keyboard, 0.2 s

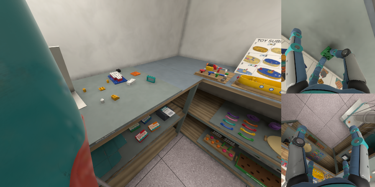R 521 -24 -135, 0 100 0, -61 0 79, 126, tips 0 -73 123, 72 0 123, 0 72 123, -72 0 123. L -592 273 378, -1 100 1, -74 -1 68, 19, tips 0 16 123, 83 0 118, 0 -16 123, -82 0 120. Base. Head 52 34. Camera 327, 0 57 82, 100 0 0

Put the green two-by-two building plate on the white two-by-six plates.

L> d17 r21 w15 e6 x15 index -3 0 1
